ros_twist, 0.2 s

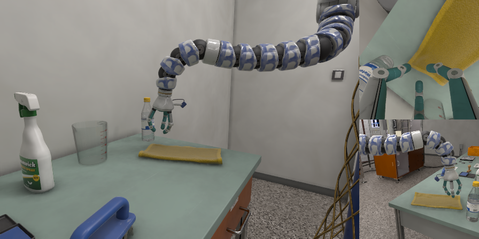R 899 -254 941, 11 -15 -98, 41 91 -10, 39, tips 0 -28 146, 23 13 145, -25 15 146. Camera 1005 624 1156, -21 -96 -19, -98 21 0

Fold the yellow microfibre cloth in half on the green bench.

twist: {linear: {x: -0.041, y: 0.019, z: 0.050}, angular: {x: 0.17, y: 0.07, z: 0.66}}
gripper: {position: 0.044}
thumb: {thumb_x: 0.000, thumb_y: 0.000, thumb_z: 0.000}
index: {index_x: 0.000, index_y: 0.000, index_z: 0.000}
middle: {middle_x: 0.000, middle_y: 0.000, middle_z: 0.000}
